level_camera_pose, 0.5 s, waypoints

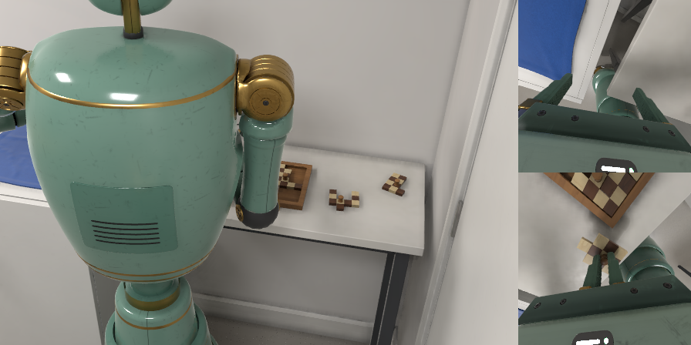R -89 1054 1397, 0 100 0, 62 0 -78, 13. L -386 1046 1454, 0 100 0, 100 0 -3, 110. Base. Camera 1119, 2 59 81, 100 -3 0
R478764599500600500562500422013 L404762613500600500600500497110 B500500500

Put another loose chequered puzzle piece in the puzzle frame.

R502763601500600500599500484000
